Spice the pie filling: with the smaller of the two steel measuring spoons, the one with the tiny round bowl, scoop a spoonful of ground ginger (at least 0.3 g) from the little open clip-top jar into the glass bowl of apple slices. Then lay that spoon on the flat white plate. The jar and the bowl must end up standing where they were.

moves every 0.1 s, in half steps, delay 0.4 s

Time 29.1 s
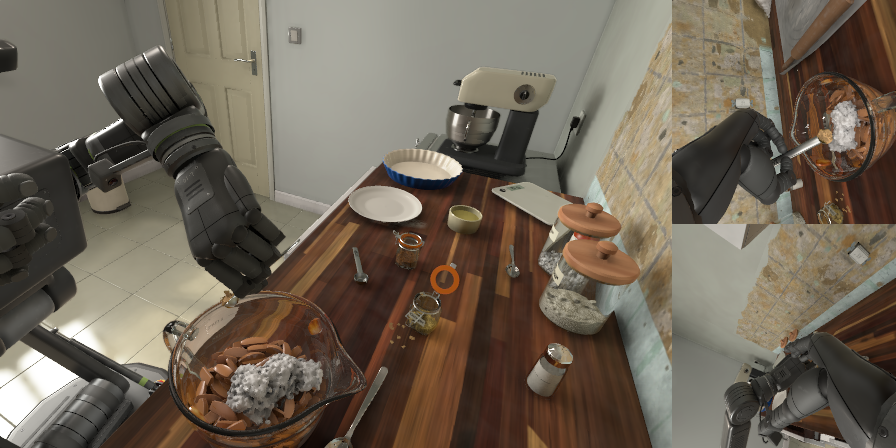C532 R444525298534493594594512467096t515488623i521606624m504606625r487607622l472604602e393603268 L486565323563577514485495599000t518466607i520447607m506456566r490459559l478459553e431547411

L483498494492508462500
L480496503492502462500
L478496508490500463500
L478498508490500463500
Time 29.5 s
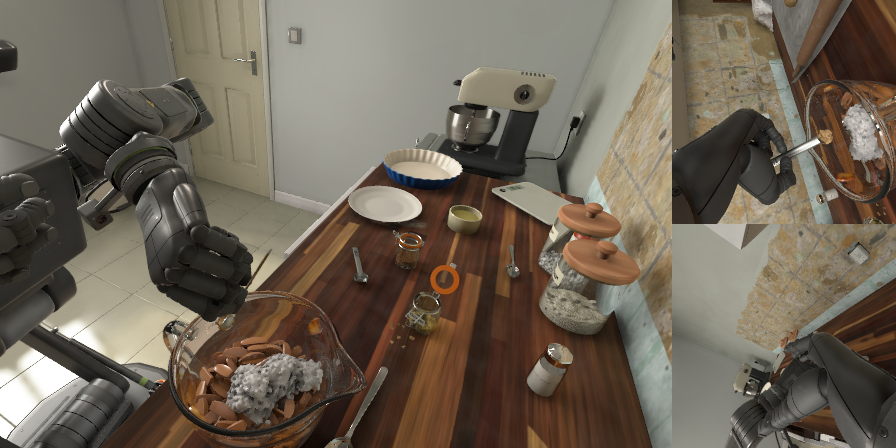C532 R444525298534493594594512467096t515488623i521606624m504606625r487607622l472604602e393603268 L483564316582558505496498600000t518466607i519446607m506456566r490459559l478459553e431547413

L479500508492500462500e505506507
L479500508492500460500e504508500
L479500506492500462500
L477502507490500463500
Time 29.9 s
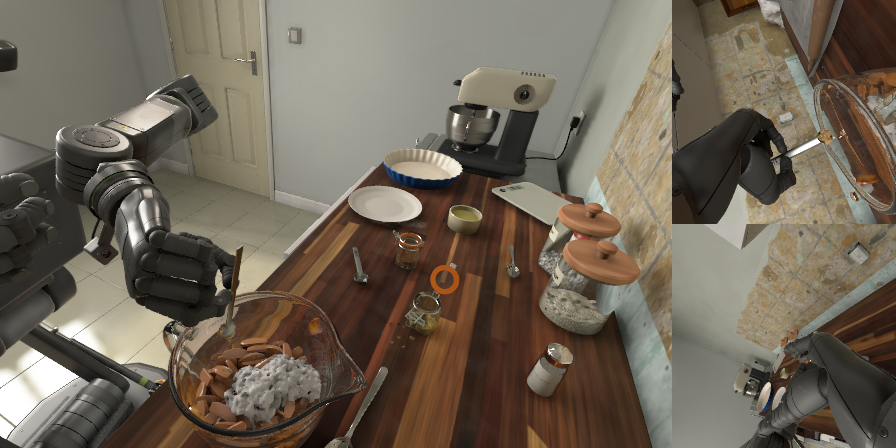C532 R444525298534493594594512467096t515488623i521606624m504606625r487607622l472604602e393603268 L480563315594533499499505600000t518466607i519446607m506456566r490459559l478459553e432546418

L479504508490500463500i500502500
L481506507492498462500
L483506506494498466500
L484504504493500471500e502514482
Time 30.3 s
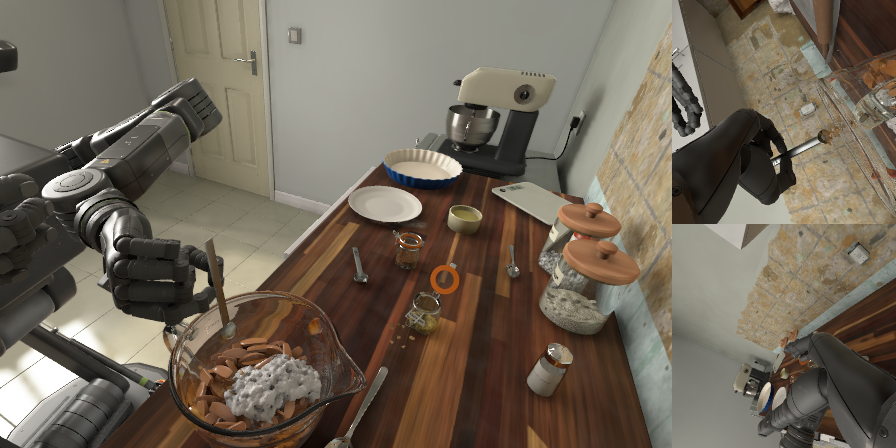C532 R444525298534493594594512467096t515488623i521606624m504606625r487607622l472604602e393603268 L476563316600505497502510599000t518466607i519446607m506456566r490459559l478459553e434548419

L487504505494500479500e502512489
L491502504497500486500e502508493
hold
hold
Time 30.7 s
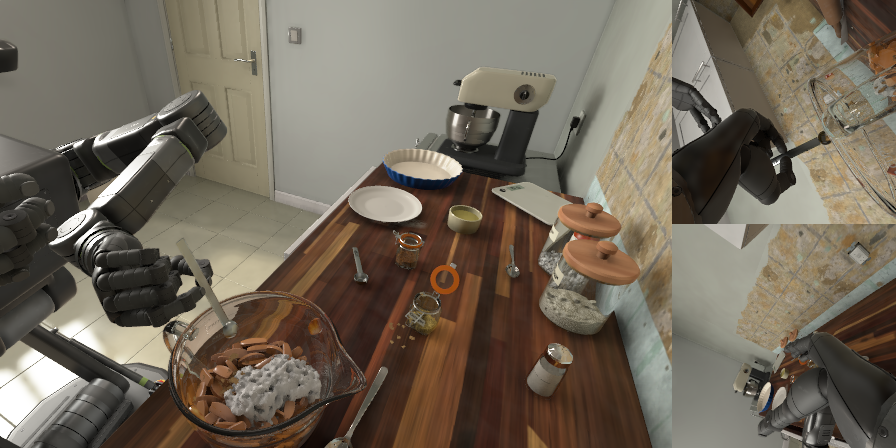C532 R444525298534493594594512467096t515488623i521606624m504606625r487607622l472604602e393603268 L472563317598479498505516599000t518466607i519446608m506456566r490459559l478459553e436554417

hold
hold
hold
R498496505
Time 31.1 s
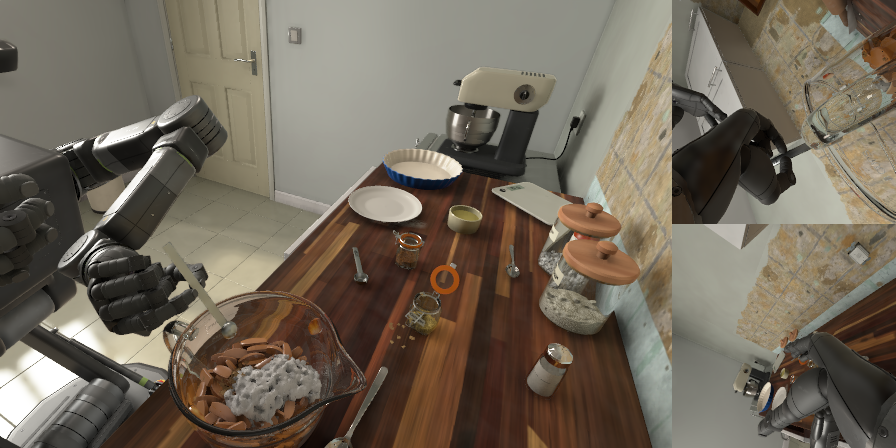C532 R444525298534493594594512467096t515488623i521606624m504606625r487607622l472604602e393603268 L470564317595468499507517598000t518466607i519446608m506456566r490459559l478459553e436555415

hold
R498496505
hold
hold
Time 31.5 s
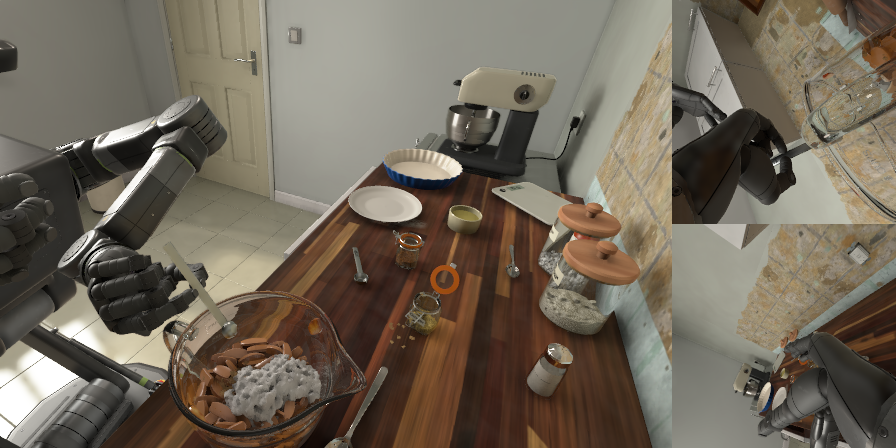C532 R444525298534493594594512467096t515488623i521606624m504606625r487607622l472604602e393603268 L470564317595468499507517598000t518466607i519446608m506456566r490459559l478459553e436555415

L502494506501500504500
L505490507502498510500
L510486509504496516500
L515484511506496521500
L522482518506494528500
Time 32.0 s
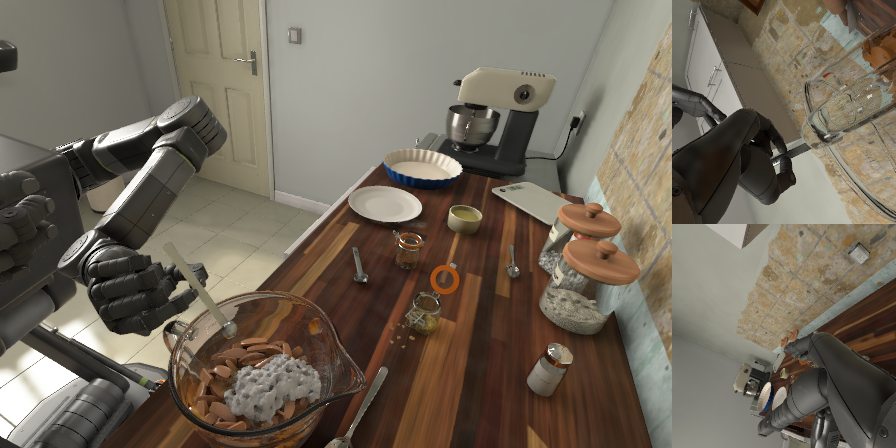C532 R444525299534493594594512467096t515488623i521606624m504606625r487607622l472604602e393603268 L470564317595469499507517598000t518466607i519446608m506456566r490459559l478459553e436555415

L528480524506492534500
L530482529507490536500e489470523
L531484531505490537500e489472523
L535486536503488535500e493480520
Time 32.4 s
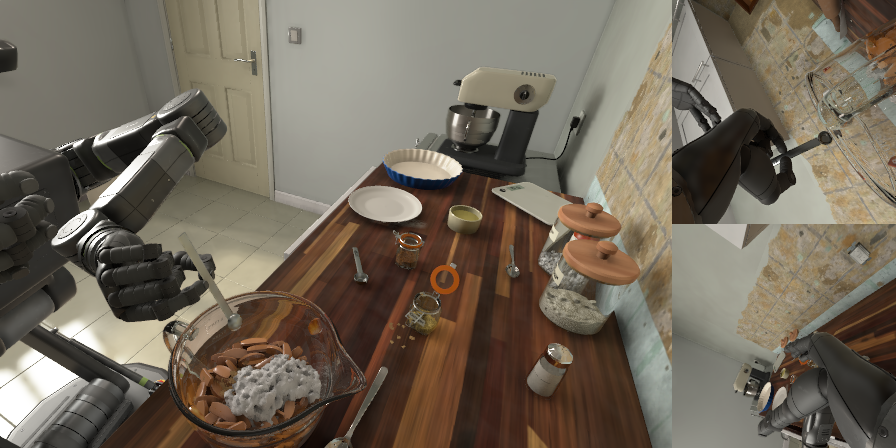C532 R444524299534493594594512467096t515488623i521606624m504606625r487607622l472604602e393603268 L473562318598482500502514599000t518466607i519446608m506456566r490459559l478459553e435553417

L537488542503486535500
L538492545503486535500
L540494549500484534500
L542496555497482533500
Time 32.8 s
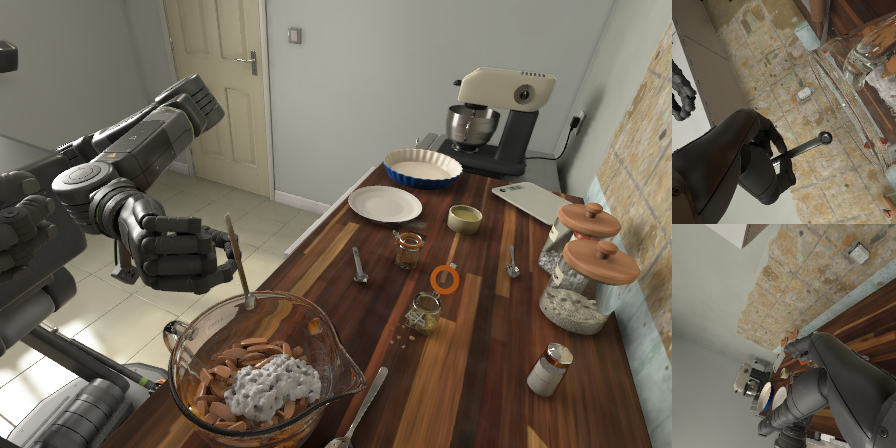C532 R444524299534493594594512467096t515488623i521606624m504606625r487607622l472604602e393603268 L481560324599508508492509599000t518466607i519446608m506456566r490459559l478459553e434547422

L543498558497482533500
L545502562495482532500e503500518
L544504567492480531500
L542504572492478531500
